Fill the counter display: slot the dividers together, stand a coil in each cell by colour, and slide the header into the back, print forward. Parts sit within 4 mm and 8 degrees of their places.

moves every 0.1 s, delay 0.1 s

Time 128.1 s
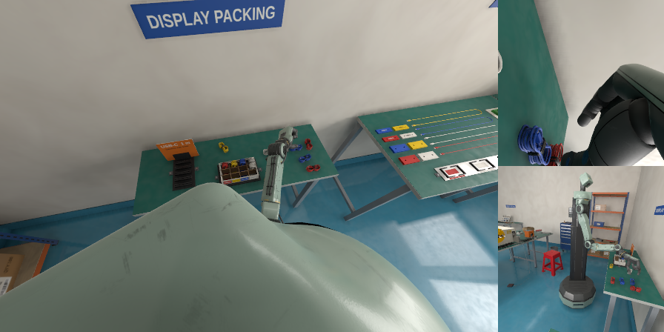C559 R562681407572565524485481597025t519526649i519587650m508553590r486549580e514655280 E556559

R500511500
R499521500
R499525500
R499523500500499500500
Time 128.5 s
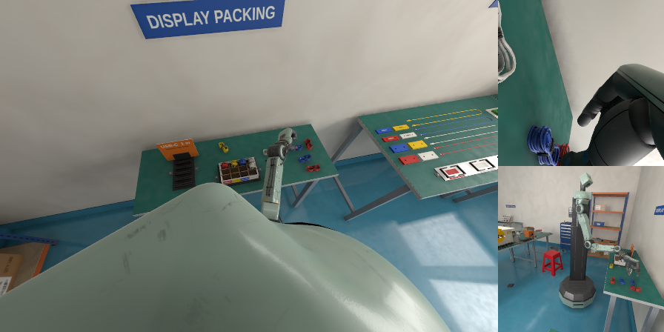C559 R561688407572566524485481597025t519526649i519587650m508553590r486549580e514656279 E556559

R500518500
R500513499t500504500i500497500
R500508500t500507500i501493500
R500505500t500507500
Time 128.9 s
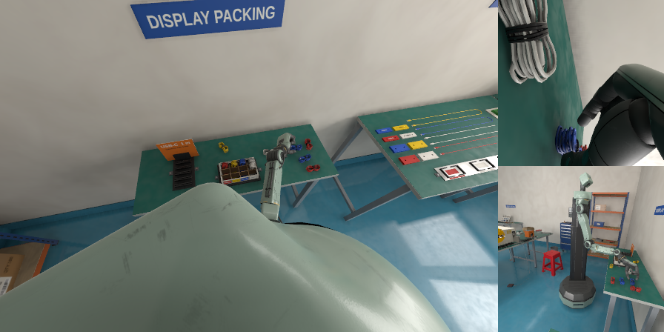C559 R561695407571566525484481597023t519528649i519586650m508553590r486549580e514656279 E556559

Rt500507500i501493500
Rt500503499i500497499
Rt501506498i501493498m500500498r500500498
Rt501509497i501490497m500499496r500500496
